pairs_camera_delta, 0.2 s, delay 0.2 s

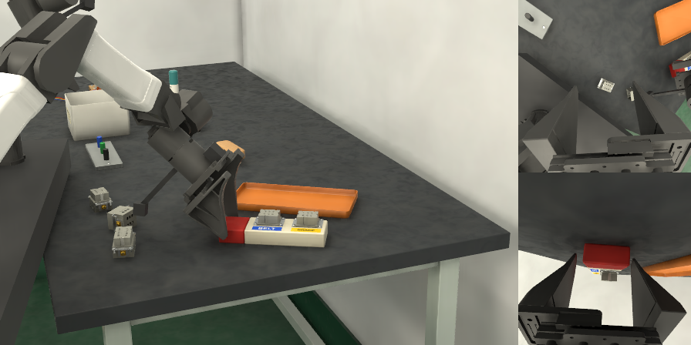R -56 89 1345, 73 68 9, 20 -34 92, 75. L -327 -175 1498, 40 85 34, 79 -14 -59, 75. Camera 559, -3 -94 -34

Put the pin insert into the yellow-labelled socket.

R: position x=-63 y=-33 z=+22 rotation rx=+10.1 ry=-3.8 rz=+14.4 | L: position x=+35 y=+16 z=+2 rotation rx=-11.6 ry=-18.6 rz=-8.7
